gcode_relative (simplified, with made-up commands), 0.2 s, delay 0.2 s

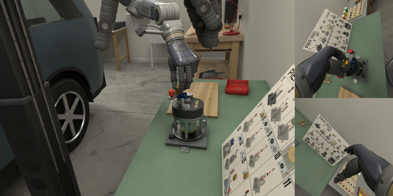R 370 -392 1248, 0 0 -100, 100 0 0, 96, tips 15 -12 123, 21 106 124, 4 106 125, -13 107 122, -28 104 102. L 417 -9 1033, 0 0 -100, -41 91 0, 11, tips 27 -34 123, 23 -65 125, 5 -57 123, -10 -43 56, -22 -42 51. Base. Camera 387 -644 1288, -11 90 -42, 99 8 -8

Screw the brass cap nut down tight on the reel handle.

T1 G91 G1 X-0.7 Y-0.3 Z0.1
T2 G91 G1 X3.5 Y3.0 Z0.2 A0.3 B-0.1 C1.6 S0.0
